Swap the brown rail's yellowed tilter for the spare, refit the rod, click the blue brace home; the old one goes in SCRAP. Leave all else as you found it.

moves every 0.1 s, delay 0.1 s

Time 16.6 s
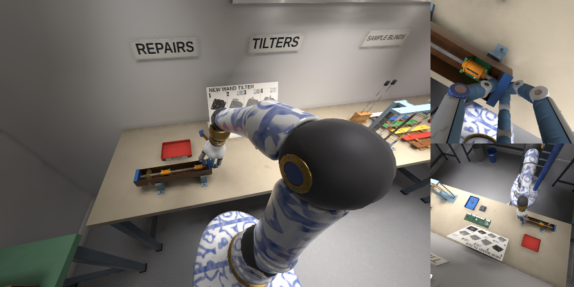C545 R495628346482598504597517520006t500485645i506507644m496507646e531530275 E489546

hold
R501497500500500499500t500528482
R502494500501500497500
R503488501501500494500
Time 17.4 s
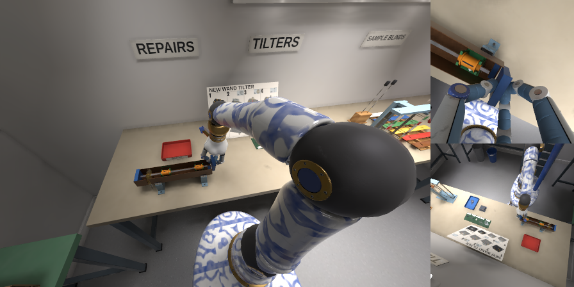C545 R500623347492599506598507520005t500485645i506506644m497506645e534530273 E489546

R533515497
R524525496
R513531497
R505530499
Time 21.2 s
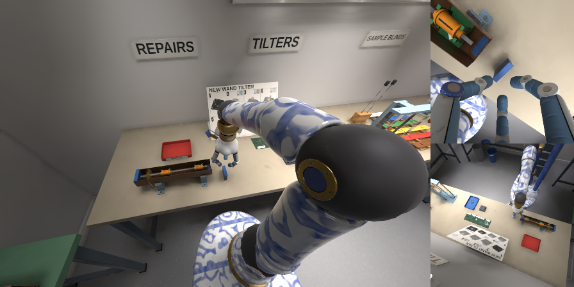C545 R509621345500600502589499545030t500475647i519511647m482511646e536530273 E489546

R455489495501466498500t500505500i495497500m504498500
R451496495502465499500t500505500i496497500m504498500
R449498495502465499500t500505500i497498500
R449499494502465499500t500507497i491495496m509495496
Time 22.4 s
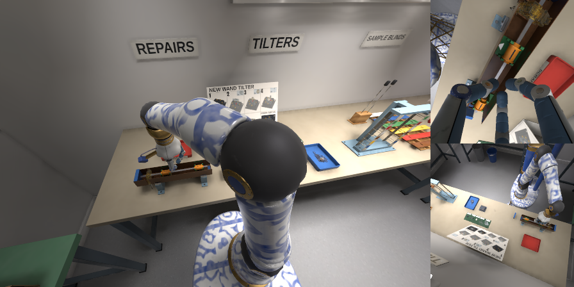C545 R457619339498599510480490598013t500485647i512507647m488507647e514533278 E489546

R500500500500500501500
hold
hold
R500509500
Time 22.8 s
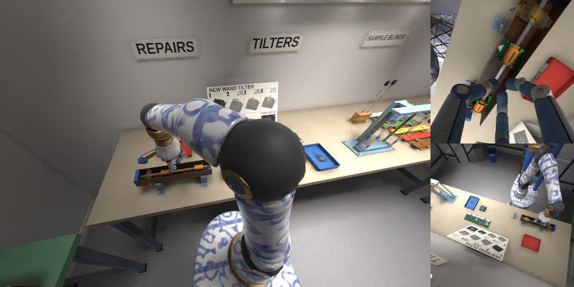C545 R457619339498599510480490597013t500485647i512507647m488507647e514533278 E489546

R500517499
R500520499500499500500
R500518500t500503500i497498500m503499500e492502499
R500516500t500502499i498498499m502499499
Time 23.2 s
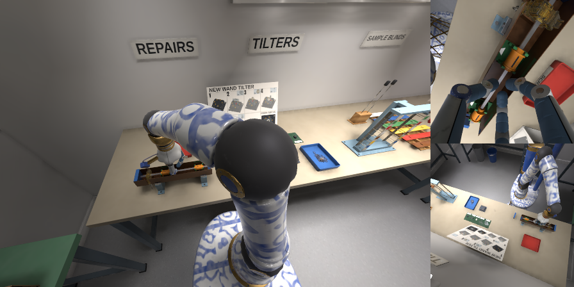C545 R457625339498599510479490597013t500485647i512507647m488507647e512533279 E489546

R499513500t500507497i491495496m509495496
Rt500502500i499499500m501499500
Rt500504498i494496497m505497497
hold
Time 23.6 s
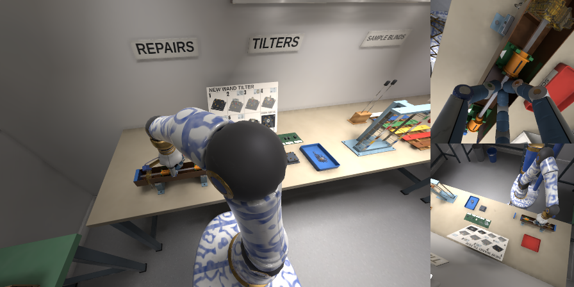C545 R457629339497599510479489597004t500489646i508506646m492506646e510534279 E489546

R502502500t500503498
R507502501i497497498
R513502502
R518502503
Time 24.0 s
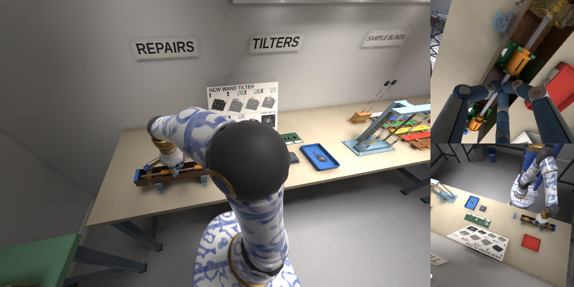C545 R458629339497599510479489597002t500490645i507505645m493505644e511534279 E489546

R520503503
R521503503
R521503503
R520503503
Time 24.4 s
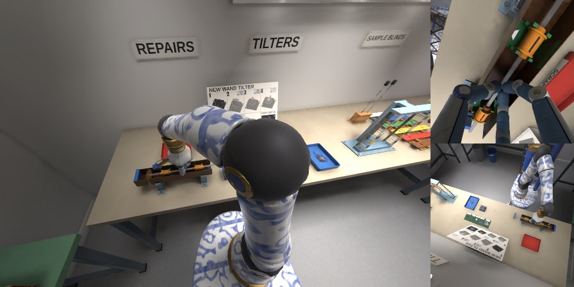C545 R466629341497599510479489597002t500490645i507506645m494505644e515532278 E489546

R517503503
R511503502
R505503500
hold
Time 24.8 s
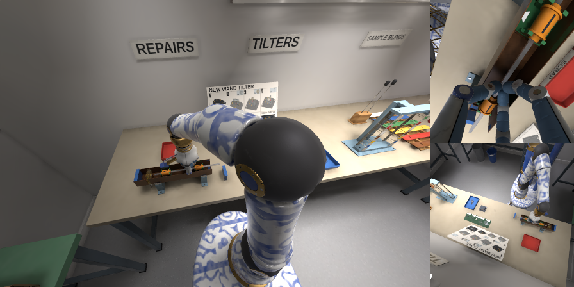C545 R471629342497599510479489597002t500490645i507506645m494506644e518532278 E489546

hold
R501501500500500500500t500501500i498497499m501497499
R501499500t500497501i503500500m497500501
R501490499t500492502i508503502m491503502
R499480499501499500500t500491502i510504502m490504502
R491473497503493499500t500493501
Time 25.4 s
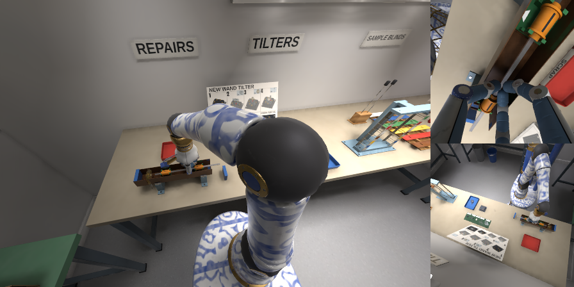C545 R472628342497599510479489597008t500487646i509506645m491506645e520532277 E489546

R482472495505487498500t500497500
R474480493508481497500
R471490492510476497500
R469497491510474497500
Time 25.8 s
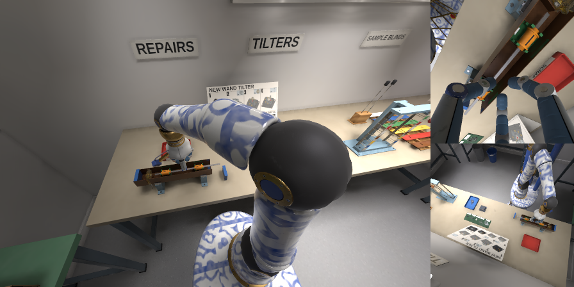C545 R465617340497599517463483591023t500481647i517509647m483509646e522531275 E489546

R469499491510474497500
R469499491511474498500
R470498491511474498500
R470498491511474497500
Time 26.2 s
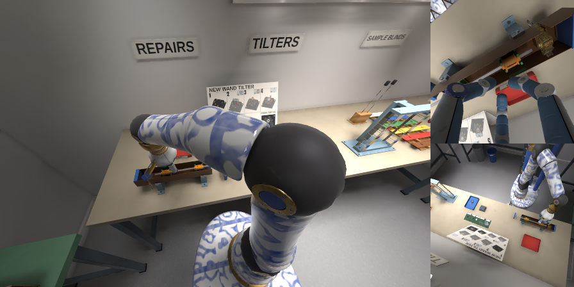C545 R452616336492595530431473568023t500480647i517509647m483509646e521531274 E489546

R470499492510474497500
R470499492510474497500
R471498492510476498500
R476499493509480498500
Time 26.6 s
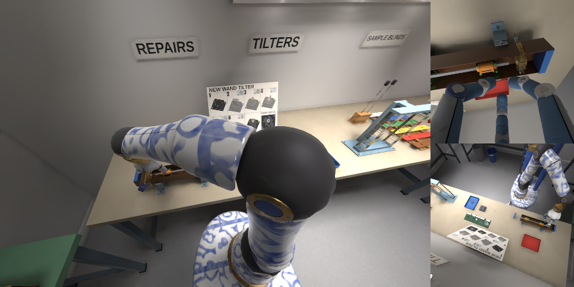C545 R439616333483590539411469533023t500480647i517509647m483509646e518531273 E489546

R482499495506485499500
R491499497503491500500
hold
R500500500
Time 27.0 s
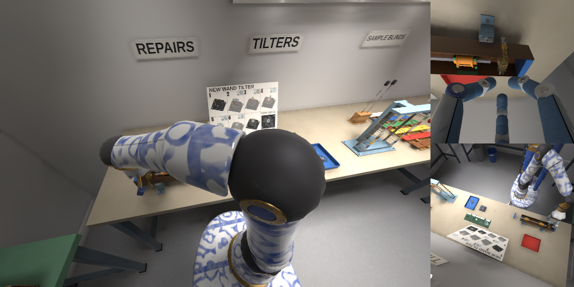C545 R431615330476587543405469509023t500480647i517509647m483509646e516532273 E489546

hold
hold
hold
R498508504
R495516508
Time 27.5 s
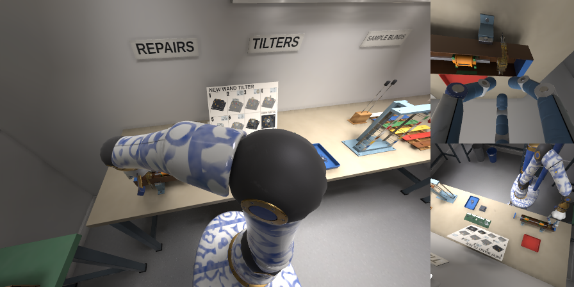C545 R431615331475587543405469509023t500480647i517509647m483509646e516532273 E489546

R495520509500500499500
R497519506
R499518503
R499515501
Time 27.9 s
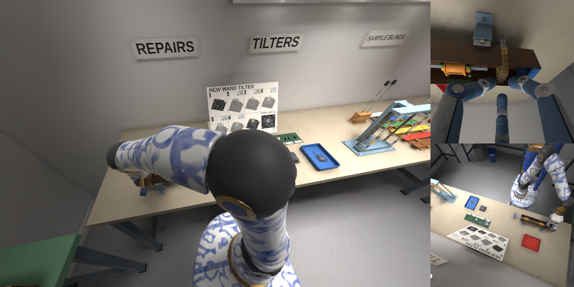C545 R429623334476587543405470509023t500480647i517509647m483509646e510533274 E489546

R500509500
hold
hold
Rt500503500i497499500m502499500
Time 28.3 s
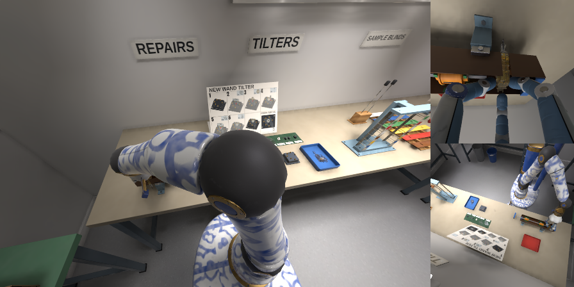C545 R429627334476587543405469509023t500480647i517509647m483510647e508534274 E489546

Rt500505500i495497500m504498500
Rt500505500m504498500
Rt500501499i498499499m502499499
Rt500505497i492496495m507496496
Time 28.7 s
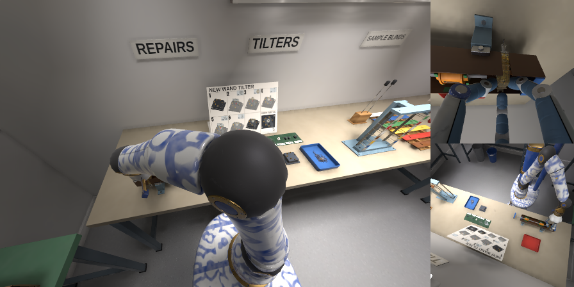C545 R429626334476587543405469509019t500483647i515509648m484509647e508534274 E489546

Rt500509495i487492492m513493493
Rt500512495i485490491m516491491
R500500500t500511495m516491491
Ri487490492
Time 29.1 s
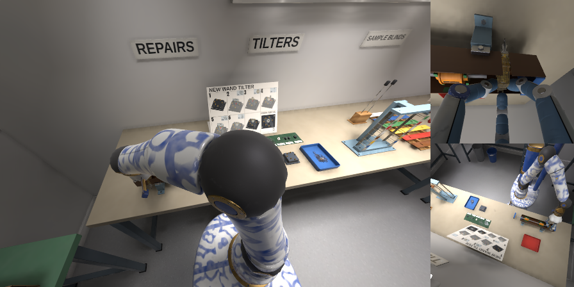C545 R429627334476587543405469509017t500485646i513509646m484509647e508534274 E489546

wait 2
R499498499500507497500e491502495
R499495499501513495500
R498491499502513495500
R499488500501509497500m512493493
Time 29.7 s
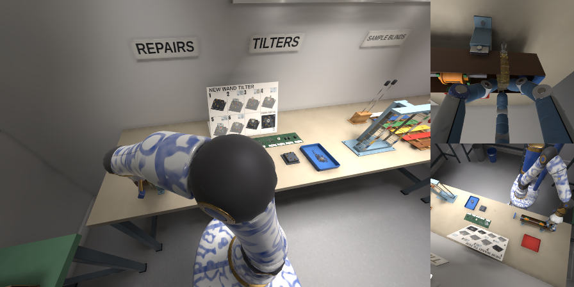C545 R429626334483588545405473517014t500485646i513509646m487507645e505535273 E489546

R499484500500505498500
R500479500
R501472501
R500467502
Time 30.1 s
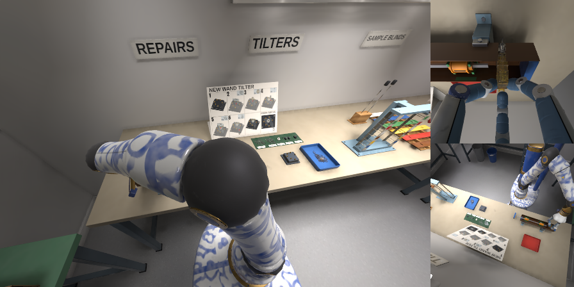C545 R429619334490588547406476525014t500484646i513508646m488507645e504535273 E489546

R501461504
R503459509499499500500i487490492m510493494
R508468526496497499500
R512481543493495498500
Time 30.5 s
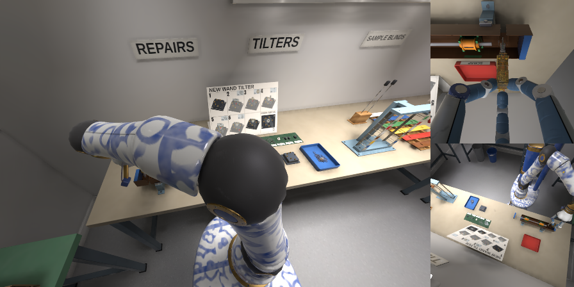C545 R429604336490588547406476525014t500484646i513508646m488507645e508534273 E489546

R514493555492494497500
R515499558492493497500
R515502559492493498500
R516503559492493498500
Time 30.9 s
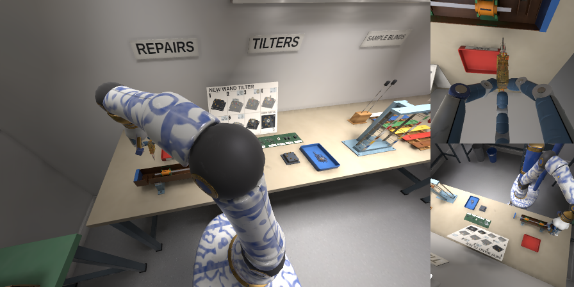C545 R434599356490593536404482519014t500484646i513508646m488507645e503536282 E489546

R516506558492493498500
R515511555492494498500
R512522545494495498500
R508534532496496499500
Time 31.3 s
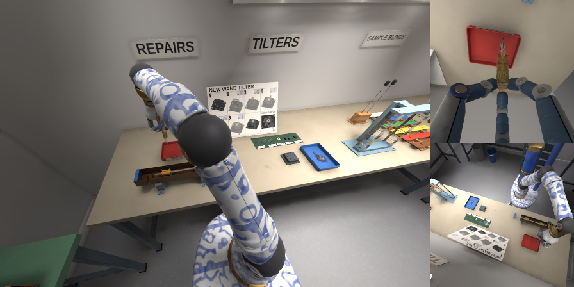C545 R441602380491597523402488512014t500484646i513508646m488507645e495546300 E489546

R504542517i488489492m509492494e492513513
R501544507500499500500e493507503
R500539501
R500530499
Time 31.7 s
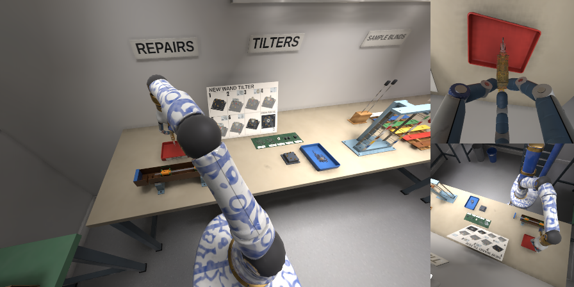C545 R443618389491598519401489509014t500484646i513507646m488506645e492552308 E489546

R500517499
hold
Ri488489492m510495494
R501499500
